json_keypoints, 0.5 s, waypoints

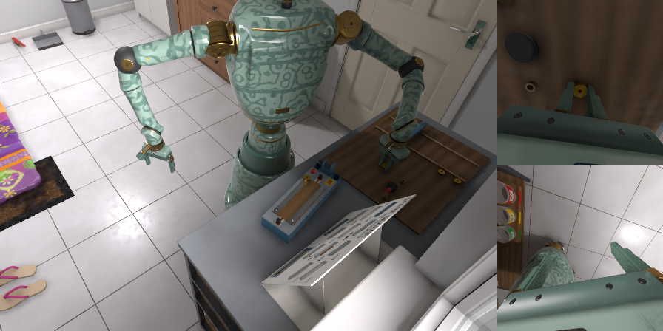R 103 -523 682, 0 0 -100, -56 -83 0, 110. L 428 351 827, 0 0 -100, -98 -20 0, 23. Base. Camera 1175 -427 1798, -65 19 -73, 24 97 3
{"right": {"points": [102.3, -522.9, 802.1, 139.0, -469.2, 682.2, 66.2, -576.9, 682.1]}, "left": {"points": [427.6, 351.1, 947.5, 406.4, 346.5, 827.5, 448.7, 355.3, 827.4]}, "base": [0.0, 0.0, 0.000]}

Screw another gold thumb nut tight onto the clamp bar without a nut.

{"right": {"points": [102.5, -523.0, 802.0, 139.3, -469.3, 682.1, 66.5, -577.0, 682.0]}, "left": {"points": [438.4, 308.2, 990.6, 429.3, 304.2, 870.6, 447.4, 312.7, 870.6]}, "base": [-0.2, 0.1, 0.001]}
